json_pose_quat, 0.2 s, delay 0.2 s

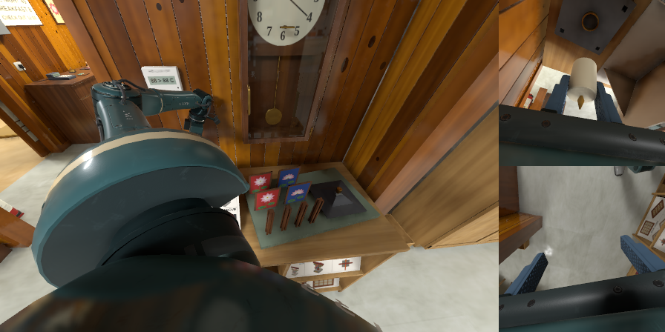R 229 -542 1137, 0 0 -100, 0 100 0, 110. L 172 731 999, -36 10 -93, -27 -96 0, 37. Base. Head 59 41. Camera 73 72 1417, 39 64 -66, 86 -52 0
{"right": {"position": [0.229, -0.542, 1.137], "rotation": [0.000, 0.000, -1.000, 0.000], "gripper": 0.110}, "left": {"position": [0.172, 0.731, 0.999], "rotation": [0.025, -0.973, 0.134, 0.187], "gripper": 0.037}, "base": [0.000, 0.000, 0.000], "head": [1.028, 0.722]}

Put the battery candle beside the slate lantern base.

{"left": {"position": [0.174, 0.732, 0.915], "rotation": [0.027, -0.973, 0.136, 0.185], "gripper": 0.000}, "head": [1.026, 0.721]}
